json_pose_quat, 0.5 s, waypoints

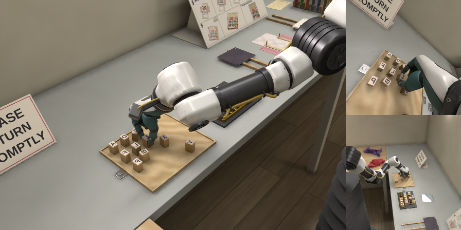R 545 -364 36, 0 0 -100, 35 -94 0, 6, tips 15 31 124, 16 62 125, 6 43 73, -10 40 65, -21 39 59. Base. Camera 737 274 604, -31 -74 -60, -91 41 -3
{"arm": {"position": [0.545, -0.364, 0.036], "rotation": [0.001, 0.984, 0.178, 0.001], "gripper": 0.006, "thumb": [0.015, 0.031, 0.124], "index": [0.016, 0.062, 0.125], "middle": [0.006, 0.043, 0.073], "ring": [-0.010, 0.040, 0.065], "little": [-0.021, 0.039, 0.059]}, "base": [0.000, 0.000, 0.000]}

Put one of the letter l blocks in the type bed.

{"arm": {"position": [0.518, -0.375, 0.076], "rotation": [0.001, 0.984, 0.179, 0.002], "gripper": 0.000, "thumb": [0.016, 0.043, 0.121], "index": [0.017, 0.051, 0.122], "middle": [0.006, 0.043, 0.067], "ring": [-0.010, 0.040, 0.059], "little": [-0.021, 0.039, 0.055]}, "base": [0.000, 0.000, 0.001]}
